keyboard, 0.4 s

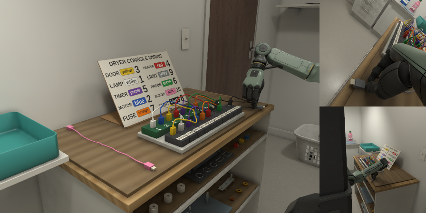R 445 383 1170, 2 100 -2, -58 0 -81, 0, tips 19 48 148, 21 71 151, 8 52 85, -13 48 78. Base. Camera 1267, 0 32 95, 100 0 0

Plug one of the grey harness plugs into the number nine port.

> d29 f6 s24 k2 e5 l3 thumb 1 -2 1 middle 0 0 4
